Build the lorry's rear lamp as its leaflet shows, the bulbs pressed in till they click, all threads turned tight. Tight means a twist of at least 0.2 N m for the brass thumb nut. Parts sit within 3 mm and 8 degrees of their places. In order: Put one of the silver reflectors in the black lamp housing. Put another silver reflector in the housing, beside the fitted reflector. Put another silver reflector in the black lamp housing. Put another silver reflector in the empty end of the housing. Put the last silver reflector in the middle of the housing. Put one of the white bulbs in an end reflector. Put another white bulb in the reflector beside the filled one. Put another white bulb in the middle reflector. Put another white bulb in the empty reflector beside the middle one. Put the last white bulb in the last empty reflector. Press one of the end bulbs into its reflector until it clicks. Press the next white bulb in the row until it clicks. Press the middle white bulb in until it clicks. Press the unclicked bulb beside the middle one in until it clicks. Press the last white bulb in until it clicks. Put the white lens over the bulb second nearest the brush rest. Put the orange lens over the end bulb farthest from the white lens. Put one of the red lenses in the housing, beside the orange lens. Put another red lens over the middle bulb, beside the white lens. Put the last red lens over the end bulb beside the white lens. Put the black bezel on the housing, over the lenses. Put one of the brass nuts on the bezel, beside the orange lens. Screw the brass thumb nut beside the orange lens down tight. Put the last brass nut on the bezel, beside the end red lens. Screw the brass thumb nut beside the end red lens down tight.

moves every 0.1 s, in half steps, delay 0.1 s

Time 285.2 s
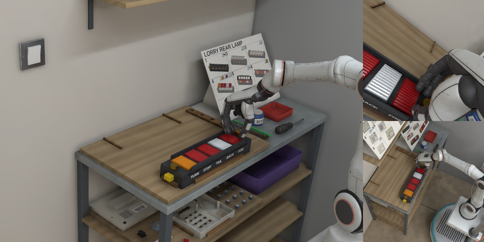C527 R568720675500600500426500568029t522542676i533592678m509592678r486557594l469555584e640625569

R540500522t499497500
R546502538t499498500m500496499
R548506541m499492498
R542506538m499493498
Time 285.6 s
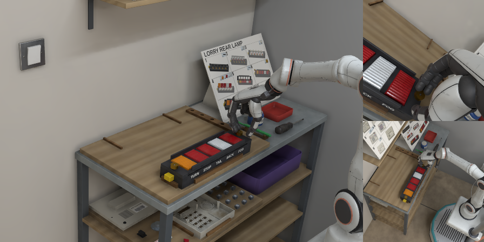C527 R575719679499600500426499567032t522541676i534593678m509594678r486557594l469555584e640625568

R524510538m500498500
R495510533i499496500m500501501
R465502512
R449498489
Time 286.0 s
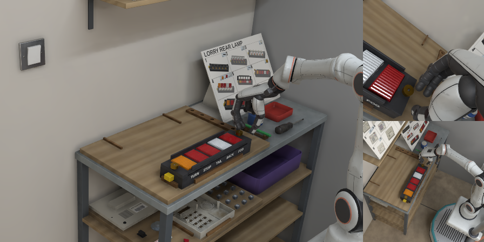C527 R577720687499600499426500567030t522541676i534592678m509591678r486557594l469555584e639626574

R451498473m500501500
R460498464i500501500
R482498458
R502500462t505507499
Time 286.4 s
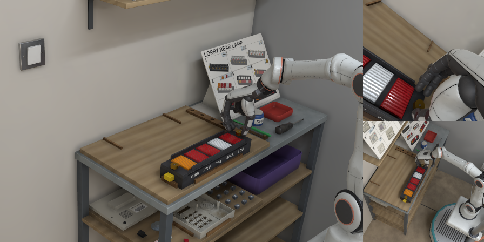C527 R568720681501600499426501567034t519537677i534592678m509592678r486557594l469555584e638626574

R519500490t501503500i501499500
R528498521t500501500
R523500526t500499500
hold
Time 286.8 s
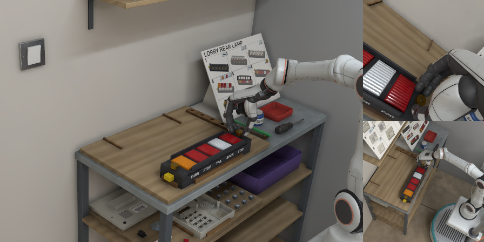C527 R571720681500600500426500567029t522542677i534592678m509592678r486557594l469555584e639625571

R502498500t500499500
hold
hold
R500502498500492500500
R500506498500486500500
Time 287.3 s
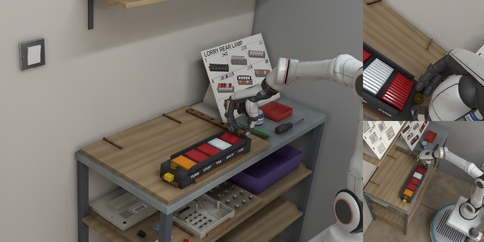C527 R572720681500600500426500567030t522541676i534592678m509592678r486557594l469555584e639626572

R502506498500490500500
R502502498
hold
hold
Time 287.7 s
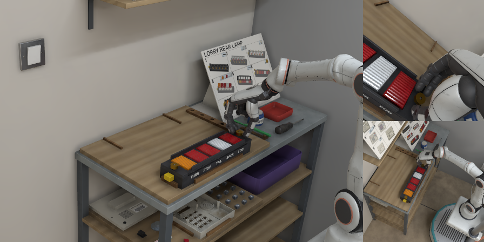C527 R572721681500600500422500562030t522541676i534592678m509592678r486557594l469555584e638626573

Rt500505500i500493500m500494500
Rt500511500i500488500m500489500
Rt500511500i500493500m500493500
Rt499500500i499499499m500498500
Rt501510496i498492497m500495497r500500498l501501499
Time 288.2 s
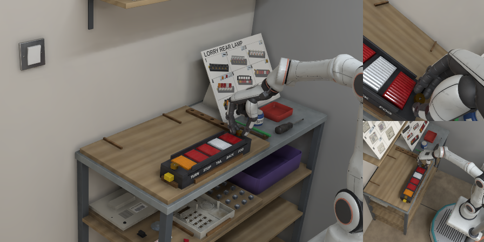C527 R572721681500600500422500562017t521547677i535585679m509585679r486557594l469555584e638626573

Rt502519493i497487496m499490495r500500496l501501496
Rt503529489i497482494m499486493r500500496
Rt504531488i497482493m499485493r500500496l501501496
Rt504531488r500500496l501501497
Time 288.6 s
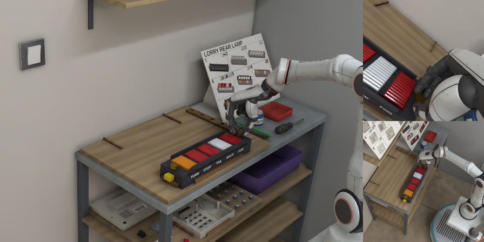C527 R572721681500600499422500562014t521548676i534584678m508584677r486557590l470556581e638626573

Ri496483494m500485493r500501496l501501497
Rt505531488r500501496l500501497
hold
Rr500501496l500501497
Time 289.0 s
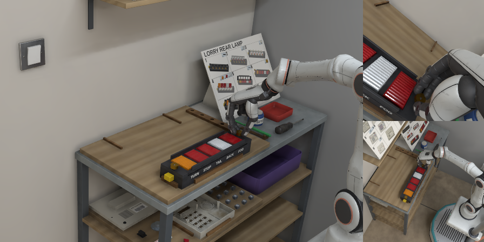C527 R572721681500600500422500562013t521549676i534583678m509584677r486558585l470558577e638626573

hold
R502498500500514500500r499501497l500501497
R502498498500528500500
R502498498502536500500t505530488r499502498
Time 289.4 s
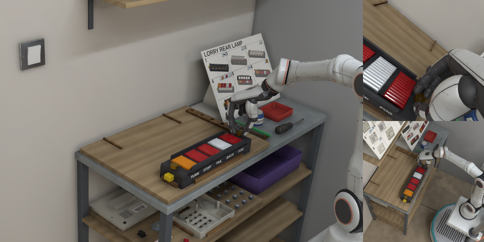C527 R572721681500600499426500567013t520549676i534583678m509584678r486559581l469559573e639625571

R502498498502538498500
R502498498500538498500
R502498500500538500500t509530489m499483492r500502499
R504498498500538498500
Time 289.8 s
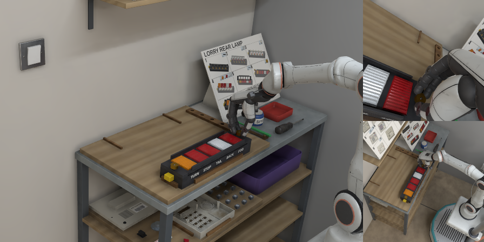C527 R571721680500600499445500583014t518549675i534583678m509585678r485560580l469559572e640625568

R504498498500540498500
R504500498500540498500
R504498498500540498500t511530489m498482492
R502498498500540498500
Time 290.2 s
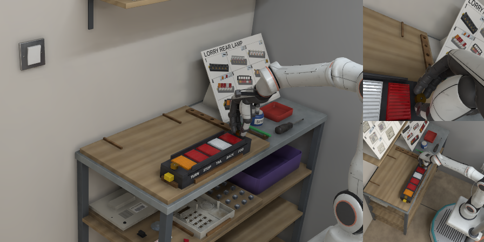C527 R571721680500600500470500595014t517549676i535583678m510586678r486561579l469559572e639625567

R504498498500540498500
R504498498500540498500t512529489
R504498498500540498500
R504498498498540500500
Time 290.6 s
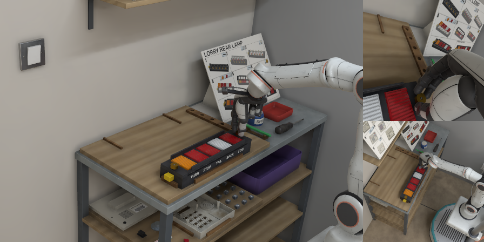C527 R571721681500600500499500600014t517549676i535583678m509586678r486561579l469559572e637625569

R504498498498540500500t513530489
R504498498498528498500
hold
hold
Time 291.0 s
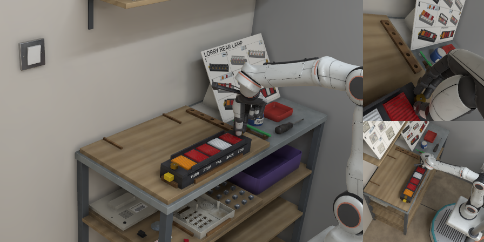C527 R571721681500600500524500597013t522550675i534582678m508586678r486561579l469559572e634626572

Rt505527490
Rt497519492i498490496m500486493
R501512494498498498500t497518493i498492497m500487494r500500501l500500501
R501512494498494498500t496507497i499499499m500494496r500499502l500500503
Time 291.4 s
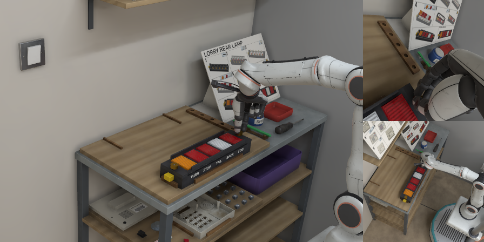C527 R571719681499600501525499597001t527557674i533577676m508583678r486561579l469559572e634626572

R501512494498486498500t494492501i501509501m500503499r500497509l502496506
R503512494498480498500t494485503i501514502m500508500l501497510
R504512496498474498500t493482503i501514502m501508501
R506510495498466498500t493480504r500500503l500500505
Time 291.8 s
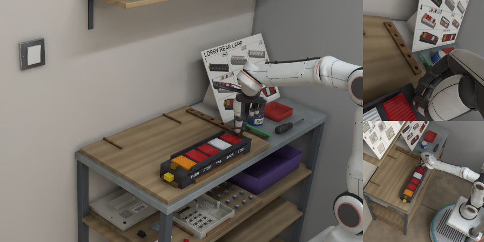C527 R571719681500600501516499599008t526556673i533585677m508587677r486558587l470556579e635626571

R504500498500462500500i500501500r500500503
R504500498500462502500m500499500r500500503
R504500498500462502500m500499500r500500503
R504500498500462500500t499498501r500499502
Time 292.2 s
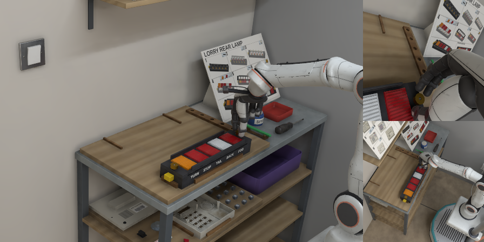C527 R571720680500600500490500599031t520539677i533591678m509592678r486558591l469556584e638625568

R502500500500462500500
R502500500500462502500t500502500r500499501
R502500500500462502500t501504499
R502500500500462502500t502504499
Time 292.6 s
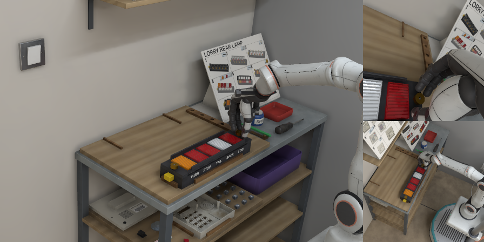C527 R572720680501600500462501592033t520537677i533591678m509591678r486557594l469556584e640625567

R502500502498462502500
R502500502498462502500t501502500
R500500500500462502500t500501500
R500500500500462504500
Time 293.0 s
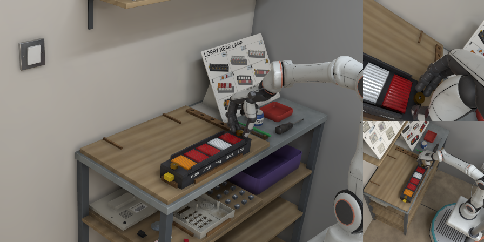C527 R572721681502600499437501578029t521541677i533591678m509591678r486557594l469556584e639625569

R500500500498468504500
R500500502498482502500
hold
hold
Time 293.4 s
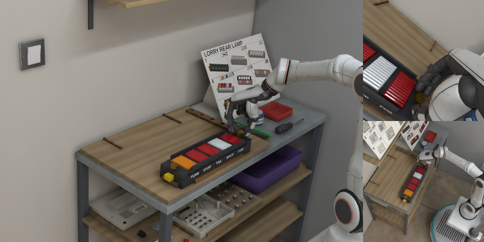C527 R572721681501600500422501562028t521542677i533591678m509591678r486557594l469556584e639626573

hold
R500500498
R500502500
hold
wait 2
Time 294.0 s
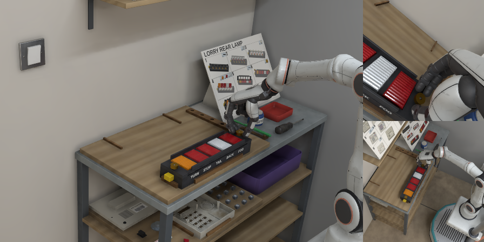C527 R572721681500600499422501562028t522541677i533591678m509591678r486557594l469556584e638626573

Rt500505500i500495500m500495500
Rt500511500i500490500m500489500
Rt500505499i500499500m499498500r500500499
Rt501513496i499495498m499496497r500501497l501500498
R502502498t502525491i498490496m499490495r500500496l501501496
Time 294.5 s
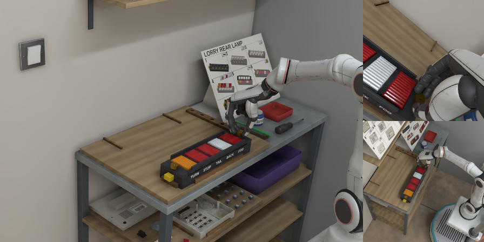C527 R572721681500600499422501562019t521546677i534587678m509586678r486557593l469556584e638626573

Rt503531488i498485494m499486493r500500496
Rm499487494r500500496l501501496
Rt504530489i497484495m500486494r500500496l501501497
Ri497485495r500501496l501501497
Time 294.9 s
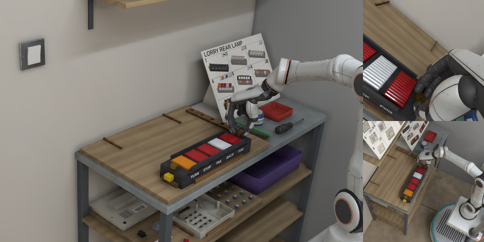C527 R572721681500600499421501562015t521549675i534586677m508585677r486557588l470557579e638626573

Rr500501496l500501497
hold
R500498498500510500500t503524492i498488496m499490496r499501496l500501497
R500498498500524500500t503520494i498489497m499491497r499501496l500501497
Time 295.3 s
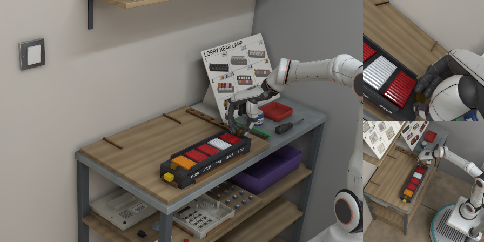C527 R572721681500600499423501564015t521549676i534586677m509585677r486558583l470559575e639626573

R500496498502534500500t504524492i498488496m499489495
R500496498502538500500t505523492i498489496m499489495r500502498
R502498498502538500500t506526491i498488496m499487495l500500499
R502498498500538500500t507529489i497487495m499486493r500502499
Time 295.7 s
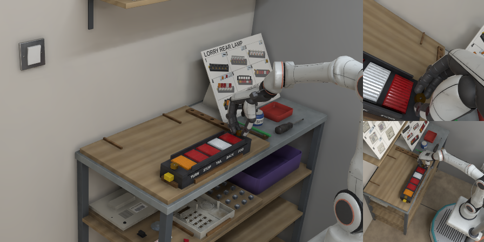C527 R572721681500600499440500580015t518549676i534584677m508585677r486560580l469559573e639625569

R500498498500538500500t508530489i497486495m500486494
R500498498500538498500
R500496498502538498500t510529489
R500498500502538498500
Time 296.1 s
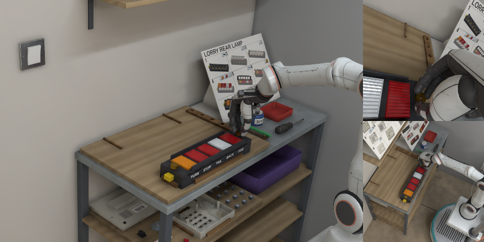C527 R572721680499600499465501594013t518550675i534584677m509585677r486561579l469559572e640625567

R500498500500538498500
R502498500500540498500t510528489m499484492
R502498500500540498500
R502498500500540500500t513528489
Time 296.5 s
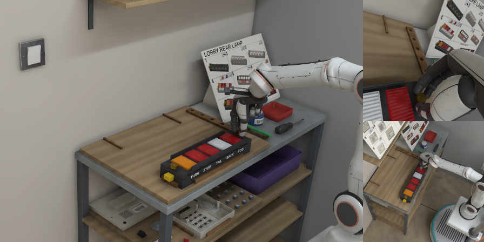C527 R571721680500600500493500600012t515551675i534583677m509587678r486561579l469559572e638625568

R504498500500538500500
R504498500500540498500t516528489m499481491
R502498500500532498500
R504498500
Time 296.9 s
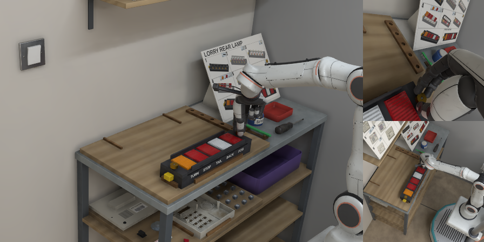C527 R571721680500600501521499598012t515551675i534582677m509588678r486561579l469559572e634626571

Rt518528490
R504498500498504500500
hold
Rt519528489i496488495
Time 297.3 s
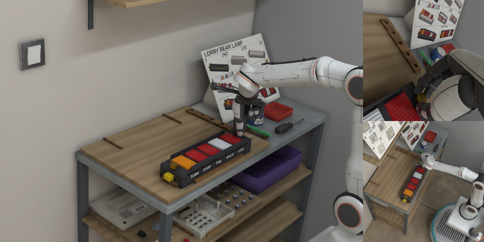C527 R571721681500600500524500597013t515551675i534582677m509588678r486561579l469559572e633626572

R504498498500500500500t510515496i498494498m500490496
R506498497500496500500t500501500i501500500m500499500
R506498499500488500500t500499500i500501500m500501500
R506498499500482500500t500499500i500502500m500501500
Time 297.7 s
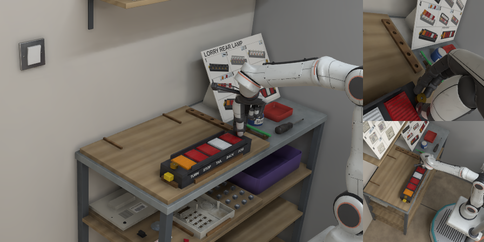C527 R571721681500600500519500598016t514549675i535584677m509589679r486561579l469559572e634626572

R504498498500474500500t501499500i499502500m500502500
R504496498500468500500t500498500i499502500m500503500
R504496498500464502500t500496500i500503500
R504494500500462502500i500502499
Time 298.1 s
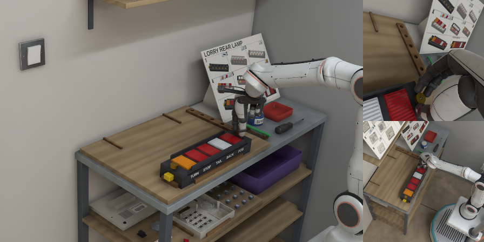C527 R571721681501600500499500600021t514547675i535587677m509591678r486561579l469559572e636625570

R504496500500462502500t500499500
R502496500500460502500t501499500r500499502l500499502
R502498500500462502500t504498501i499501501m500499500
R502498500500462502500t505498501i499502501r500497508l501497507
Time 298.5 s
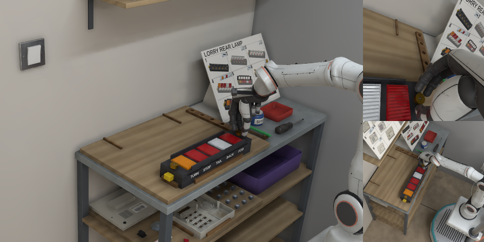C527 R572720680501600500470500596024t515544675i535588676m509592678r486560580l468559573e639625567

R502498500500462502500t505498501r500498506l501499504
R502498502500462502500l501498507
R502500502500462502500r500500503l501499506
R502502500500462502500l501499505
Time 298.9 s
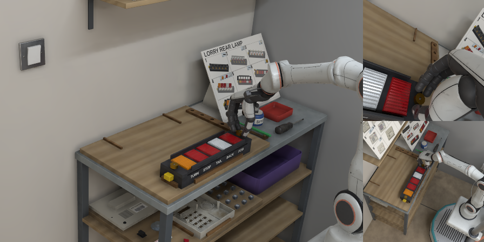C527 R572720681501600500444501583027t521542677i534590677m509591678r486558587l469556581e640625568

R502502500498464502500i500501500r500500503
R502500502498464502500r500500503
R500500502500470502500i500501501r500500503
Rr500500503l500500501
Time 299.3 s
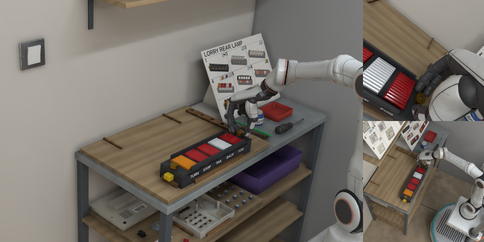C527 R572721681501600500424501565028t521542677i534591678m509591678r486558591l470555584e639626572

Rr500499502
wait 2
R502500500
R504502500
hold
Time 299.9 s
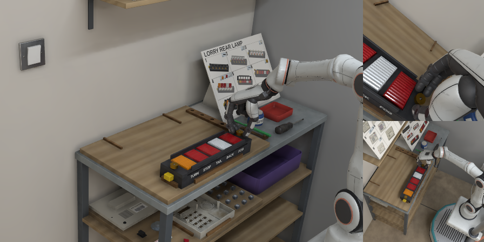C527 R572721681500600500422500562028t521542677i534591678m509591678r486557594l469555585e639626573

hold
Rt500499500
Ri500499499
Rt500502500i500496499m500496499
Rt500508500i500491500m500494499
Rt500510500i500490500
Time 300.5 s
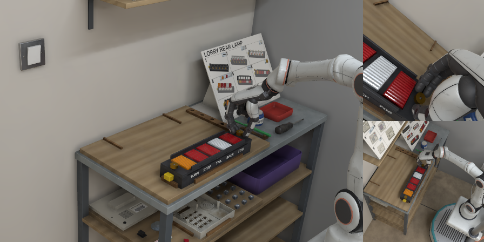C527 R572721681500600500422500563022t521544677i534587678m509587678r486557594l469555585e639626573

Rt500505500i500501500m500495500
Rt501504498i499496498m500498499l501500499
Rt502517494i498490496m500493496r500501497l501501497
Rt503528490i497483495m499487494r500500496l501501496
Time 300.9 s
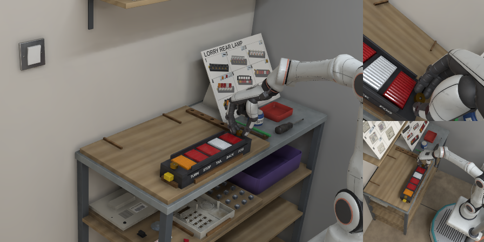C527 R572721681500600500422500562016t521548676i534586678m509585678r486557594l470555584e639626573

Rt504531488i497483494m499486494r500500496l501501496
Rt504531488r500500496l501501496
Ri496483494m500486494r500500496l501501497
Rr499501496l500501497
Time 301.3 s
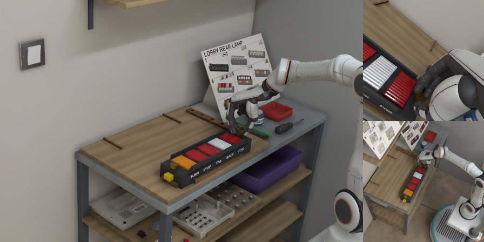C527 R572721681500600500422500562013t521550676i535584678m509584677r486557588l470557579e639626573

Rm499486494r499501496l500500497
Rr500501496l500501497
hold
R500498500500508500500r500501497l500501497
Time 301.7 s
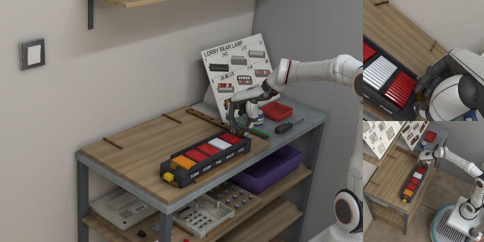C527 R572721681500600500422500562013t521550676i534584678m508584677r486558583l470558575e639626573

R500498500500516500500
R502498500500520500500r499502498l500501498
R502496500500522500500
R502496500500528500500
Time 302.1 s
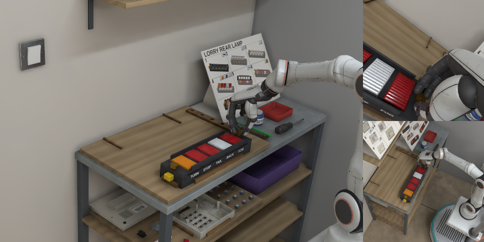C527 R572721681500600499430500571013t518550676i534583678m508585677r486559580l469559572e639625571

R502496500502534500500t508531488m500485493r500502499
R502496500502538498500
R502498500500540498500
R504498500500540498500t513531488m499482492
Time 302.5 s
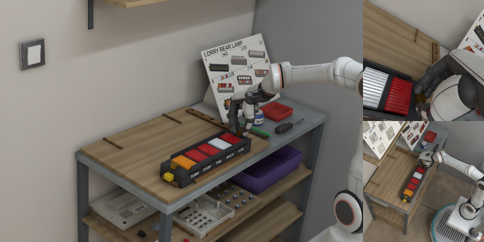C527 R571721680500600499450500586013t514550675i534582678m509587678r486561579l469560572e640625568

R504498500500540498500
R504498500500538498500t517530489i497486495
R502498500500540500500
R498498498500540500500t516530489i496483494m499487494
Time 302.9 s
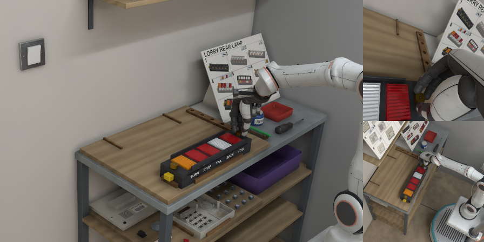C527 R572721681499600499480500598011t514550675i535583678m509582677r486561579l469560572e639625567

R498498498500540498500
R498498498500538498500t517529490i495484494m499489495
R500498498500540498500t515528489i495485494
R500498498500538498500t512528489m500487494
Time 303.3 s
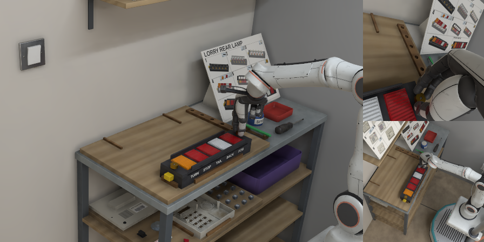C527 R571721681499600500509500600013t519550676i535583678m508585678r486561579l469560572e636626570

R502498500500536498500
R502500500500524498500t514529489m500484492
hold
Rt516530488i496485494m499482492
